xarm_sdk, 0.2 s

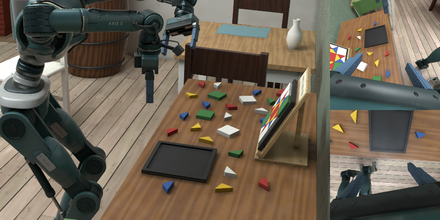R 385 -429 220, 0 0 -100, 0 -100 0, 110. L 488 -129 256, -17 -72 -67, -78 51 -36, 110. Base. Camera 363 -1884 818, 4 91 -41, 100 -4 2
right.set_servo_cartesian([385.5, -428.6, 220.0, 180.0, 0.0, 0.1])
right.set_gripper_position(850)
left.set_servo_cartesian([487.8, -128.8, 255.5, -151.9, -40.7, -142.3])
left.set_gripper_position(850)
base.move(0.0, 0.0, 0.0)

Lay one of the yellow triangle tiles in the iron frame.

right.set_servo_cartesian([385.7, -428.6, 219.9, 180.0, 0.0, 0.1])
left.set_servo_cartesian([506.4, -88.3, 218.4, -155.6, -24.7, -150.3])
